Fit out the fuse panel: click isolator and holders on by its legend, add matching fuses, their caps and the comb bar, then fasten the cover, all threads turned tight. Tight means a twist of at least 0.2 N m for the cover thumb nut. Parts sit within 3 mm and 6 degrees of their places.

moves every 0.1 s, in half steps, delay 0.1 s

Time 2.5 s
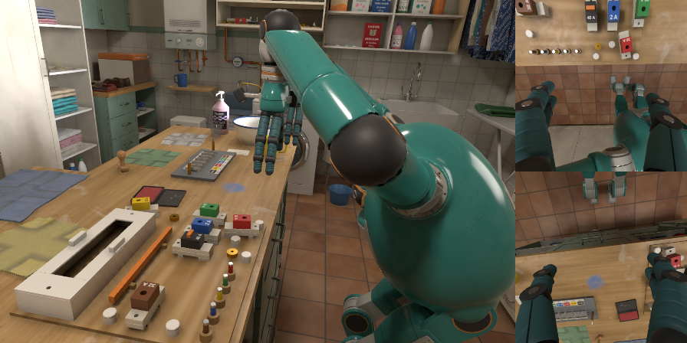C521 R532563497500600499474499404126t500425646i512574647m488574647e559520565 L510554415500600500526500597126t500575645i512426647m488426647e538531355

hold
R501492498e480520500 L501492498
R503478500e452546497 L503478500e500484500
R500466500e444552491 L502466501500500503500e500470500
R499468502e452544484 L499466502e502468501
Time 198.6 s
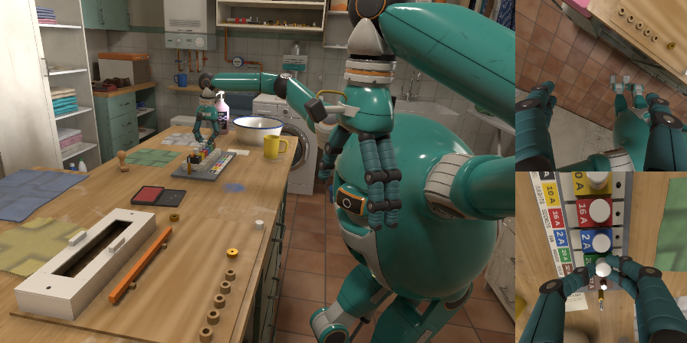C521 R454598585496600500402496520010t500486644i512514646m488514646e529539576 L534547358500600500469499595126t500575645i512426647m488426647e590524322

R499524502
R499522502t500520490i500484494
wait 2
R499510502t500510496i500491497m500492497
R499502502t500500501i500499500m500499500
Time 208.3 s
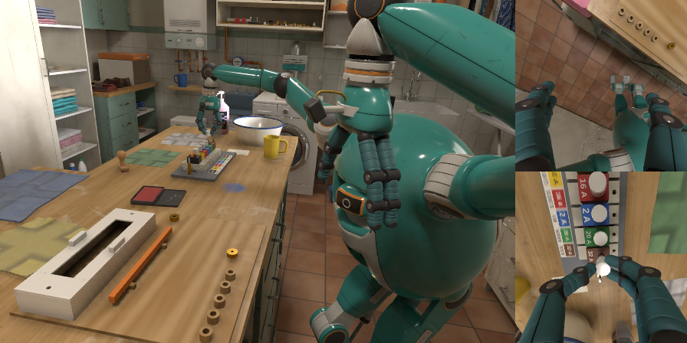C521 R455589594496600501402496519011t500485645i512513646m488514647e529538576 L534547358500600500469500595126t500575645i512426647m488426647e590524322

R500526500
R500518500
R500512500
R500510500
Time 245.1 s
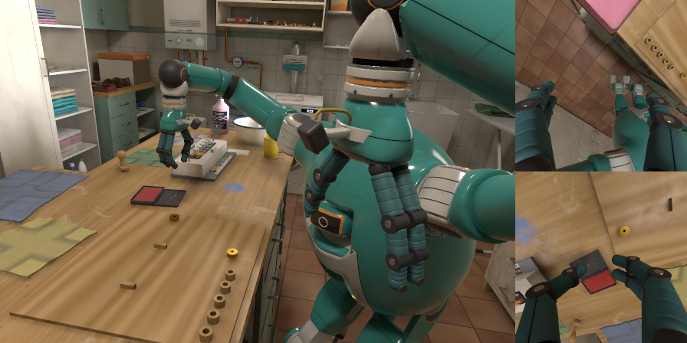C521 R449581470500600501457501410036t500471645i512524646m488524646e481536538 L528547330500600500455500589126t500575645i512426647m488426647e589524304

R497566413497464500500e448510442
R497580446500476500500m500504501e466516465
R499582474500486500500
R500570493
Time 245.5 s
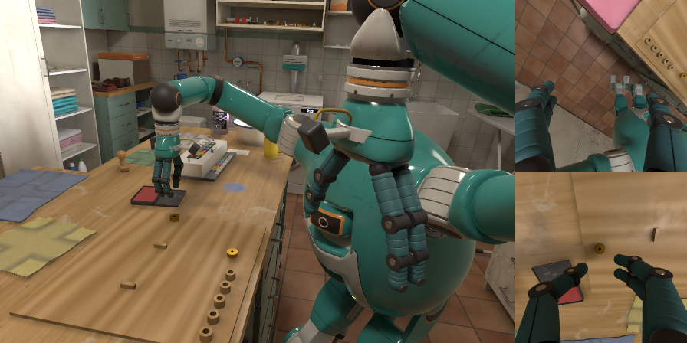C521 R448594454500600501478501402038t500472646i512527647m488526647e469538525 L528547330500600500455500589126t500575645i512426647m488426647e589524304

R501550498497498500500
R500528500
R499512502
hold
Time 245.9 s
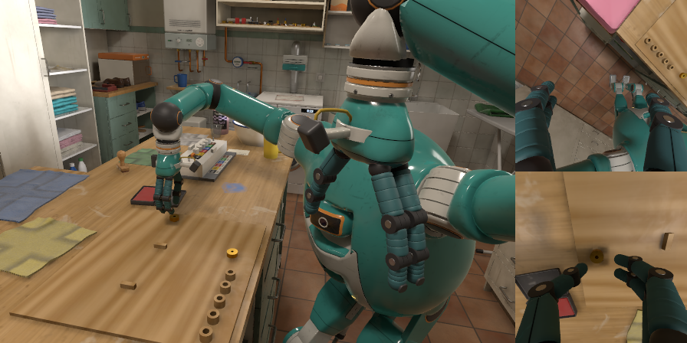C521 R449604454500600500480500402038t500472646i512527647m488527647e467541525 L528547330500600500455500589126t500575645i512426647m488426647e589524304

hold
hold
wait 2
R506498509
R511498515
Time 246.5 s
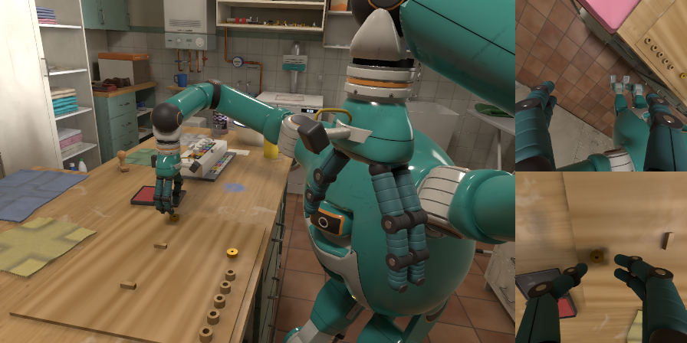C521 R449604454500600500480500402038t500472646i512527647m488527647e468542525 L528547330500600500455500589126t500575645i512426647m488426647e589524304

R508500513
hold
R500502500
hold
hold
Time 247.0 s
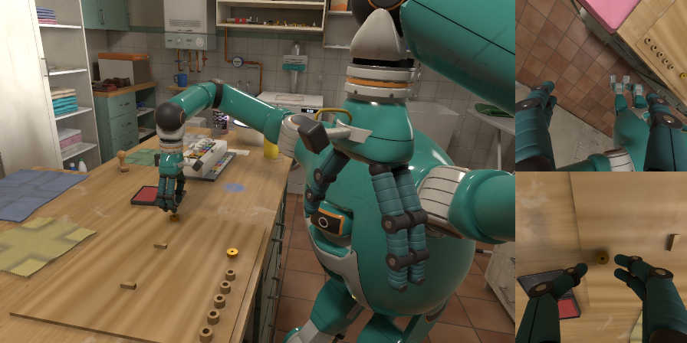C521 R450604456500600500480500402038t500472646i512527647m488527647e469541527 L528547330500600500455500589126t500575645i512426647m488426647e589524304

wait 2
R500522500t500505500i500495500m500495500
R500542500
R501542498t500505500i500495500m500495500
R500530500t500505500i500495500m500495500
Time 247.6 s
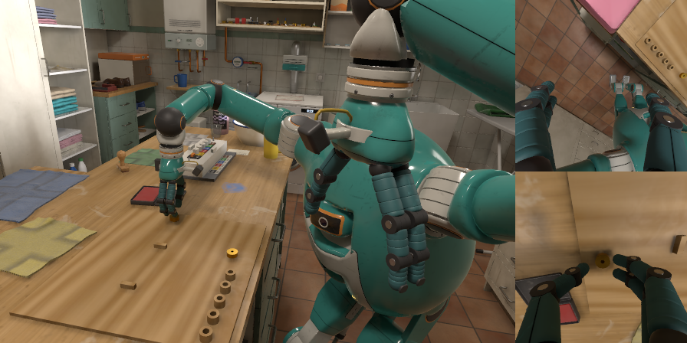C521 R450608456500600500480500402031t500475646i512524647m488523647e469543527 L528547330500600500455500589126t500575645i512426647m488426647e589524304

R500520500t500505500i500495500m500495500
R500512500t500505500i500495500m500495500
R500506500t500505500i500495500m500495500
Rt500501500i500495500m500499500
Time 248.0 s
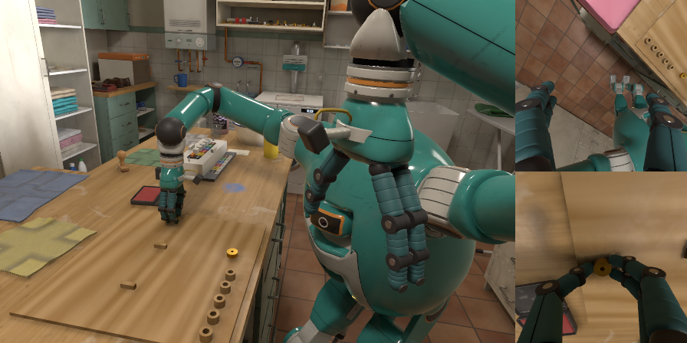C521 R450613456500600500480500402021t500481646i512518647m488518647e468544527 L528547330500600500455500589126t500575645i512426647m488426647e589524304

Rt500502499i500499499m500498499
Rt500507497i500495498m500494498
Rt500513495i500491497m500490497
Rt500516494i500488496m500487496
R500496500i500489496
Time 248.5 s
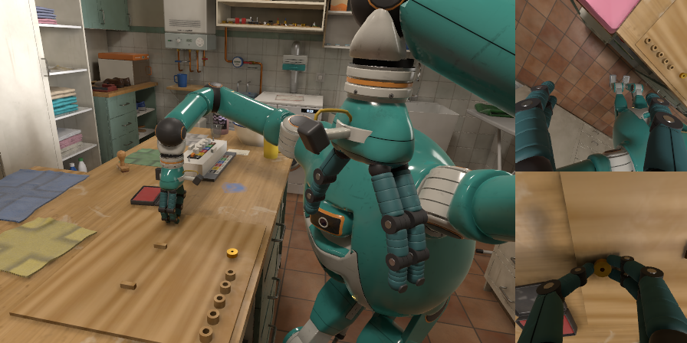C521 R450613456500600500480500402017t500482645i512516646m488517647e468544527 L528547330500600500455500589126t500575645i512426647m488426647e589524304

R500468500t500513495i500491497m500489496
R500434500500496500500t500510496i500493497m500491496
R499402502502484501500
R500386510502470501500e514468505
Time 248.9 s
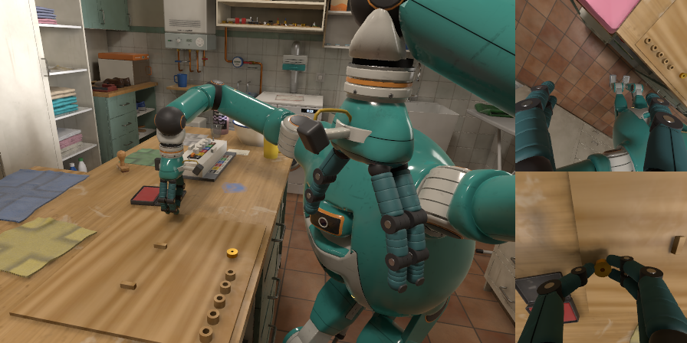C521 R450604456500600500483500402017t500483645i512516646m488517647e469542527 L528547330500600500455500589126t500575645i512426647m488426647e589524304

R498388536500452500500t500511496m500490497e529468521
R495404564501436498500t500512495i500491497m500489496e540480540
R495438588501428498500t500514495i500490497m500488496e554492555
R494468602501426498500t500514494i500489496m500487495
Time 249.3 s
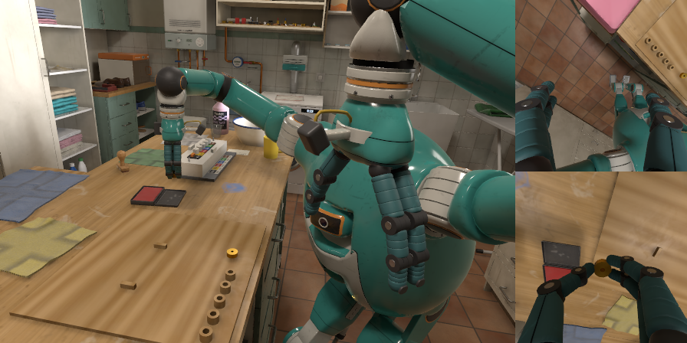C521 R449582465499600500521500402017t500483645i512516646m488517646e475537532 L528547330500600500455500589126t500575645i512426647m488426647e589524304

R493488607501426498500
R493496604500424500500
R493500604500424500500
R493500607501424498500
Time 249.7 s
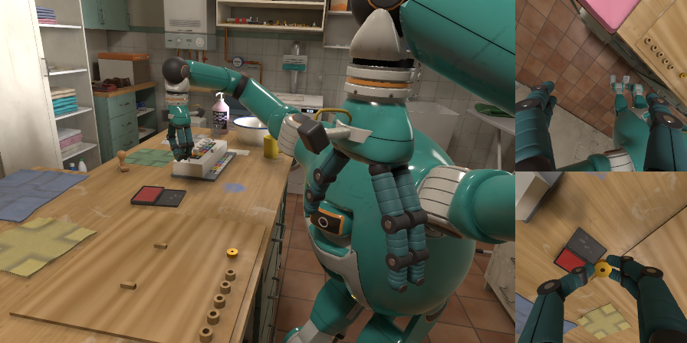C521 R448579488500600499569500428016t500483645i512515646m488517646e489537545 L528547330500600500455500589126t500575645i512426647m488426647e589524304

R494500610503424500500
R493500614502426501500e562510531
R492502618500430500500e557514527
R493504621500436500500e550510520
